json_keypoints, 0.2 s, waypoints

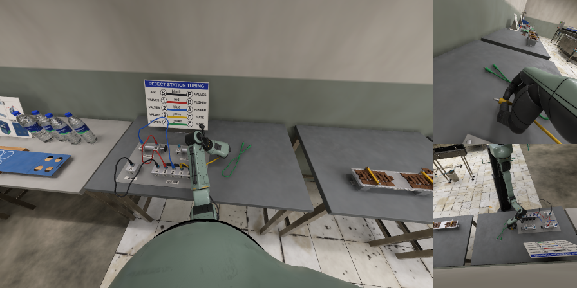R 644 -194 39, 36 -15 -92, -40 -92 -1, 0, tips 23 41 129, 25 66 130, 8 53 76, -13 50 68. Base. Head -15 48. Camera 107 -20 737, 65 -17 -74, -26 -97 0
{"arm": {"points": [601.5, -176.7, 149.5, 648.3, -185.2, 38.8, 640.3, -203.5, 38.6], "thumb": [22.9, 40.6, 128.7], "index": [25.0, 65.6, 130.4], "middle": [8.1, 53.0, 76.4], "ring": [-13.5, 50.3, 68.2]}, "base": [0.0, 0.0, 0.000], "head": [-0.258, 0.836]}

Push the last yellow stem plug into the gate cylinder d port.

{"arm": {"points": [600.7, -189.1, 179.5, 648.3, -185.6, 69.0, 643.9, -205.4, 68.3], "thumb": [23.3, 51.5, 123.1], "index": [26.9, 54.9, 124.5], "middle": [8.0, 52.9, 76.3], "ring": [-13.5, 51.3, 67.6]}}
